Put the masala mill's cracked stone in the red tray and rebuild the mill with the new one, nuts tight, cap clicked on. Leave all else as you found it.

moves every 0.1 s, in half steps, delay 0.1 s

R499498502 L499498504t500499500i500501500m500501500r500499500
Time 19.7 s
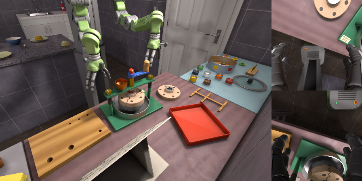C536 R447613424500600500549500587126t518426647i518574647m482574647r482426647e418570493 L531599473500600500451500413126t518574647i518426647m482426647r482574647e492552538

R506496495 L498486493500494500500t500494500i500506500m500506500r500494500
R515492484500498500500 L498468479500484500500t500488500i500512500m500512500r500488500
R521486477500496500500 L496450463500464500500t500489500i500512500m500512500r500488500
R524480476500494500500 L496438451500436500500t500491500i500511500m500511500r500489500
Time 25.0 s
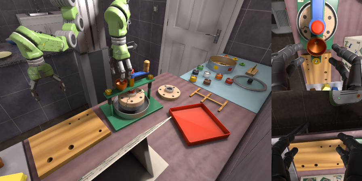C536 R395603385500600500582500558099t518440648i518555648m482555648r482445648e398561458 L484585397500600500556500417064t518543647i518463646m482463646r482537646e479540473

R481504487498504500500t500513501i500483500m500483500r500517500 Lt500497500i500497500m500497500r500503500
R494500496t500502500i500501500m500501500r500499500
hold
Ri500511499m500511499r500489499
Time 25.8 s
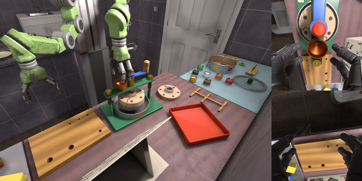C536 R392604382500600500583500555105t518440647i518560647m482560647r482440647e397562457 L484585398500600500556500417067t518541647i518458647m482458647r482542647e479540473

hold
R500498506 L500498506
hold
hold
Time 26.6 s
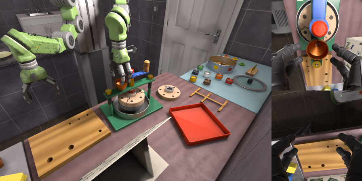C536 R392604382500600500583500555092t518445647i518553647m482553647r482447647e397562457 L483590397500600500556500417067t518541647i518458646m482458646r482542647e479542473

Ri500498500m500498500r500502500 L500526504
Rt500501500 L500518504
Rt500503500
Ri500496500m500496500r500504500
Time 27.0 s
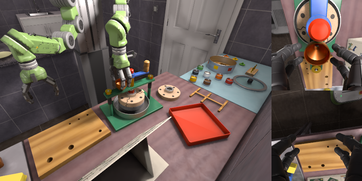C536 R392604382500600500583500555089t518447647i518551647m482551647r482449647e397562457 L484594397500600500556500417067t518541647i518458646m482458646r482542647e479544474

Rt500509501i500486500m500486500r500514500
Rt500502500i500498500m500498500r500502500
Ri500503500m500503500r500497500 Lt500497500i500503500m500503500r500497500
L500500506t500495500i500505500m500505500r500495500
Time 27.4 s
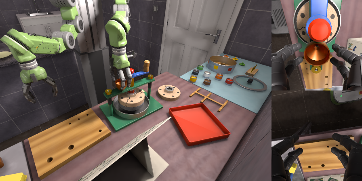C536 R392604382500600500583500555079t518451647i518546647m482546647r482454647e397562457 L484594397500600500556500417067t518541647i518459647m482459647r482541647e479544474

Lt500495500
L500500504t500495500i500505500m500505500r500495500
Lt500495500i500505500m500505500r500495500
Lt500495500i500505500m500505500r500495500
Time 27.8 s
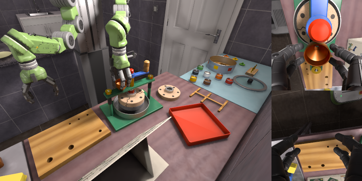C536 R392604382500600500583500555083t518450647i518549647m482549647r482451647e397562457 L484594397500600500556500417054t518535647i518464647m482464647r482535647e479544474

Lt500495500i500505500m500505500r500495500
Lt500495500i500505500m500505500r500495500
Lt500499500i500505500m500501500r500495500
Lt500497499i500504499m500504499r500496499
Lt500492498i500510498m500511498r500490498
Lt500488497i500516496m500517496r500484496
Lt500488497i500517496m500517496r500484496
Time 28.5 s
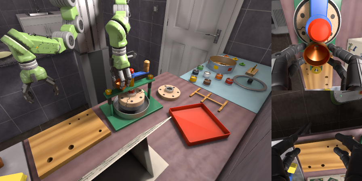C536 R392604382500600500583500555084t518450647i518549647m482549647r482451647e397562457 L484594397500600500556500417046t519531647i518469646m482469646r482531647e479544474

Li500516496r500484496
hold
Rt500504500i500498500m500498500r500502500 L500494504
Rt500510500i500492500m500492500r500508500 L500484504
Rt500513500i500489500m500489500r500511500 L500470504
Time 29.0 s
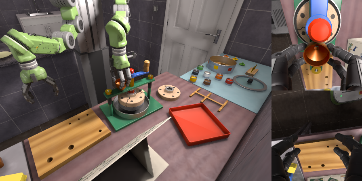C536 R392604382500600500583500555081t518452647i518549647m482549647r482451647e397562457 L484594397500600500556500417044t519530646i518470646m482469646r482530646e479544474

Rt500509500i500488500m500488500r500512500 L496456506
Rt500507500i500488500m500488500r500512500 L487450511500496500500
Rt500509500i500488500m500488500r500512500 L471462518500486500500
Rt500512500i500488500m500488500r500512500 L455484525500474500500
